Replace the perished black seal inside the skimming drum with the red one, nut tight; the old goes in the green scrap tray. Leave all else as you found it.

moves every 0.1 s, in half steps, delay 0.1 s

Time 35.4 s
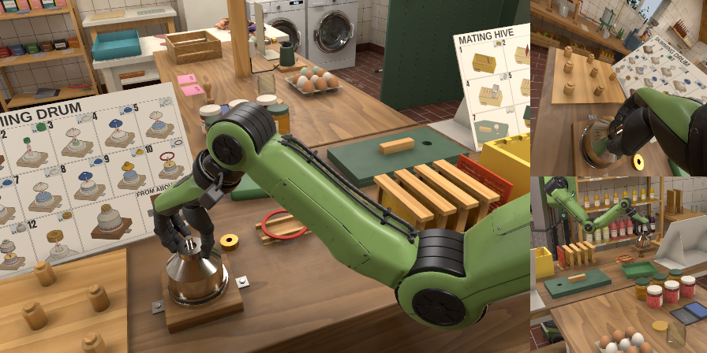C532 R461593363499600500408499539037t515521624i521572625m504573625r487568621e542582332

Rt503535488i500481495m500490497
Rt503532489
Rt503532488i499479494m501487496r500498500
Rm501486496
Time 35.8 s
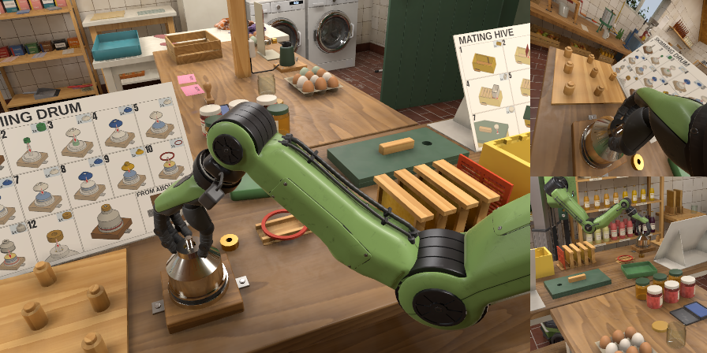C532 R461593363499600500408499539033t515524624i522571625m504574625r487566621e542582332

Rt503531489
hold
R500500500
R500496500
R500486500
R500468500
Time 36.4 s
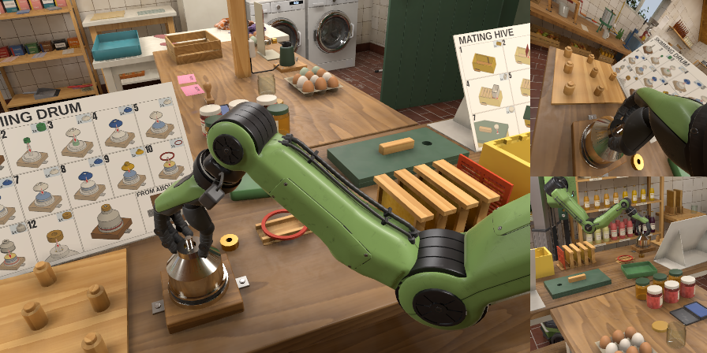C532 R461592363499600500408499539033t515524624i522571625m504573625r488566621e542582332

R500448500
R499426498502500503500
R501412497505500509500
R505410497509500520500
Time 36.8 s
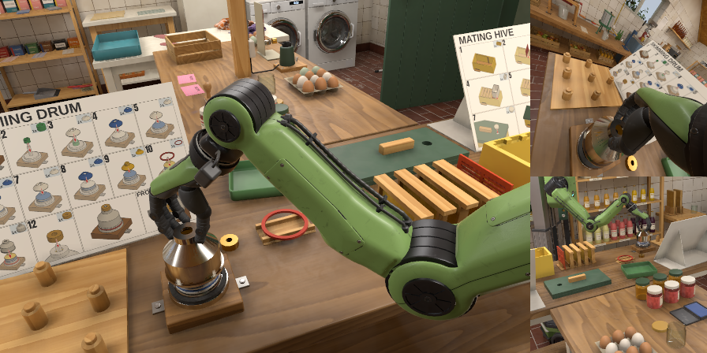C532 R461581363498600501408498539033t515524624i522571625m504573625r488566621e538577334

R515418498513502527500
R538434502514506529500
R563452506511510524500
R588480510505516513500
